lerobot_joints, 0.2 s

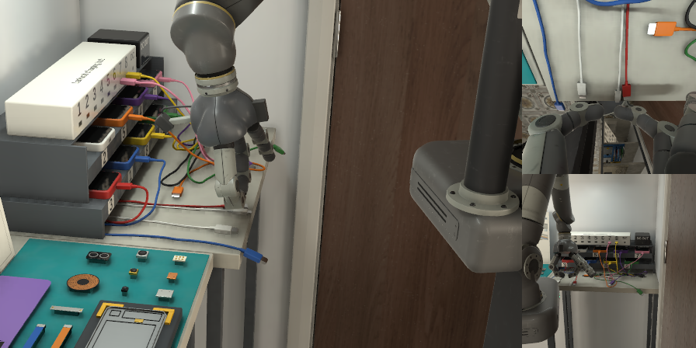R joints -57 28 21 111 -32 65 86, 191 427 888, -2 -21 -98, 95 -29 5, 14, tips 0 -20 158, 30 124 157, 0 18 160, -30 124 157. Torso joints 708. Base. Camera -944 607 1415, 90 -17 -39, -17 -99 4
{"j1.pos": -57.4, "j2.pos": 28.2, "j3.pos": 20.6, "j4.pos": 110.8, "j5.pos": -31.8, "j6.pos": 65.5, "j7.pos": 85.6, "grip.pos": 9, "thumb_x.pos": 0.0, "thumb_y.pos": -19.9, "thumb_z.pos": 158.1, "index_x.pos": 30.3, "index_y.pos": 124.1, "index_z.pos": 157.4, "middle_x.pos": 0.0, "middle_y.pos": 17.8, "middle_z.pos": 160.1, "ring_x.pos": -30.3, "ring_y.pos": 124.3, "ring_z.pos": 156.8, "t1.pos": 708.0, "forward.pos": 0.0, "left.pos": 0.0, "turn_left.pos": 0.0}

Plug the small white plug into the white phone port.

{"j1.pos": -56.2, "j2.pos": 27.7, "j3.pos": 20.3, "j4.pos": 113.2, "j5.pos": -31.6, "j6.pos": 63.1, "j7.pos": 84.7, "grip.pos": 9, "thumb_x.pos": 0.0, "thumb_y.pos": -19.8, "thumb_z.pos": 158.2, "index_x.pos": 30.3, "index_y.pos": 125.2, "index_z.pos": 156.7, "middle_x.pos": 0.0, "middle_y.pos": 17.9, "middle_z.pos": 160.0, "ring_x.pos": -30.3, "ring_y.pos": 124.3, "ring_z.pos": 156.7, "t1.pos": 708.0, "forward.pos": 0.0, "left.pos": 0.0, "turn_left.pos": 0.0}
